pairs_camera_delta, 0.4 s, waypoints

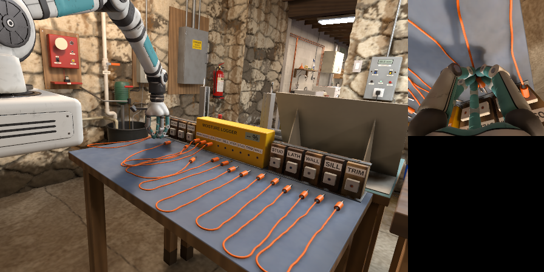R -209 -3 1076, -6 97 24, 58 -17 80, 17, tips 0 -15 146, 12 -4 145, 13 13 147, -13 10 146, -8 -3 143. Base. Camera 1074, 6 -97 -24

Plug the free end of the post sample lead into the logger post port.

position x=+75 y=+7 z=-75 rotation rx=-0.7 ry=+12.6 rz=+3.2 grip=-15 thumb thumb_x=+0 thumb_y=+4 thumb_z=-2 index index_x=-5 index_y=+1 index_z=-3 middle middle_x=-8 middle_y=-7 middle_z=-5 ring ring_x=+8 ring_y=-4 ring_z=-4 little little_x=+0 little_y=+1 little_z=+1 | base forward=+0 left=+0 turn_left=+0.0
